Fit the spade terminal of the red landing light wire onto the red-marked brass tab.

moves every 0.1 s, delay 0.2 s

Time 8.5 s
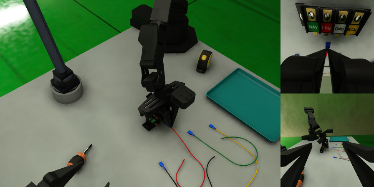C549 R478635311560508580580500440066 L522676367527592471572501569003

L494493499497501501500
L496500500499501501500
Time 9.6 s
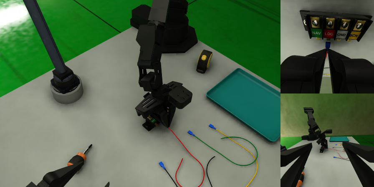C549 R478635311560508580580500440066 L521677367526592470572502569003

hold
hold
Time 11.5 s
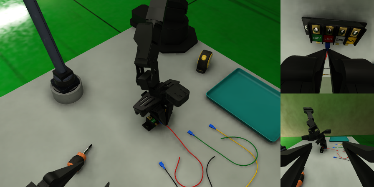C549 R478635311560508580580500440066 L519677369527592472571501570003

hold
hold
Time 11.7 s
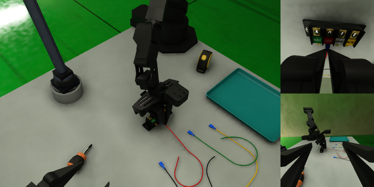C549 R478635311560508580580500440066 L518677370526592472571501571003

L479495504500502504500
L486491499498501503500
L491489495497500502500
L496487493496500501500
L500485491
L502484490495500500500
L503484489
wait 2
L500486492496500501500
L498487493496500501517
L498488494
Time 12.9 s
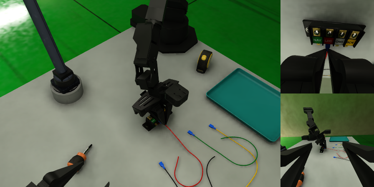C549 R478635311560508580580500440066 L518677370526593473571501570003

hold
hold
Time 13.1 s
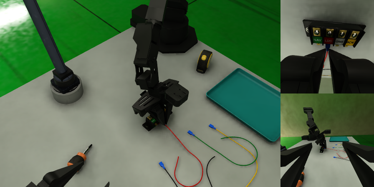C549 R478635311560508580580500440066 L518677370526593473571501570010

L498486494
L499476492495500501500
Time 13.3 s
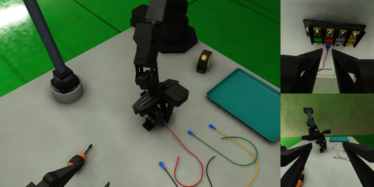C549 R478635311560508580580500440066 L518677370526592472571501571020

L500465491494500501506
L501457494493501501500
L502449499490501501520
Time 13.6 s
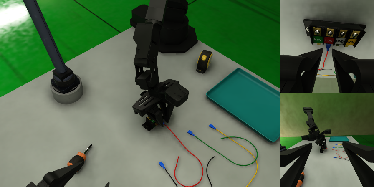C549 R478635311560508580580500440066 L518677369526592473571501571021

L502443504486500502500
L502441510482500503531
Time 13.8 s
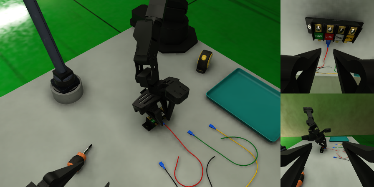C549 R478635311560508580580500440066 L519673369526592471571501570030

L501441515479500504500
L500443517477501504500
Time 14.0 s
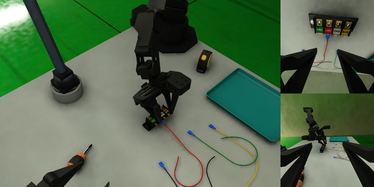C549 R478635311560508580580500440066 L519667370526591467571505570048

L500449519478501504500
L499456518481501503500
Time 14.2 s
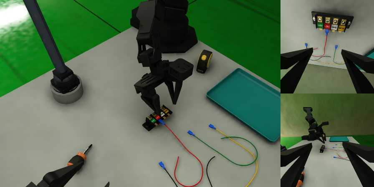C549 R478635311560508580580500440066 L520660373525588459570513570066

L499466513486502502500
hold
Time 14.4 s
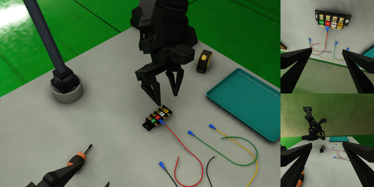C549 R478635311560508580580500440066 L520655376523584451570521568066

hold
L499485500495501501500
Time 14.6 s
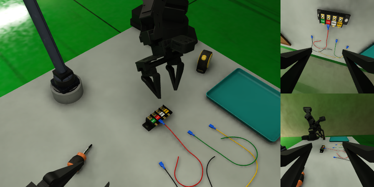C549 R478635311560508580580500440066 L520651378523581446570525567066

hold
hold
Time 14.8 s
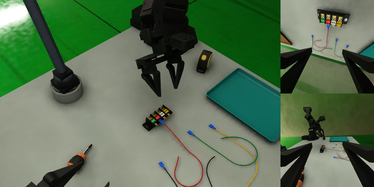C549 R478635311560508580580500440066 L520651378523581445571525566066

hold
hold
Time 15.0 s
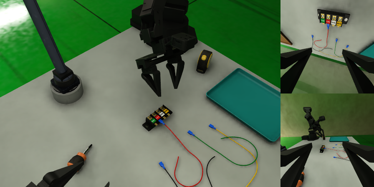C549 R478635311560508580580500440066 L520651378522580445571525566066

hold
hold
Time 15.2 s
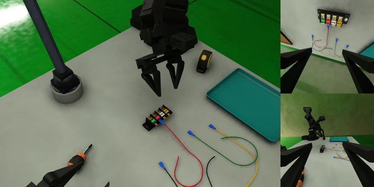C549 R478635311560508580580500440066 L520651378522580445571526566066

hold
hold
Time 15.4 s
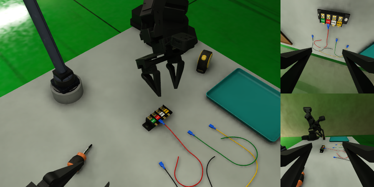C549 R478635311560508580580500440066 L520651378522580445571526566066

done
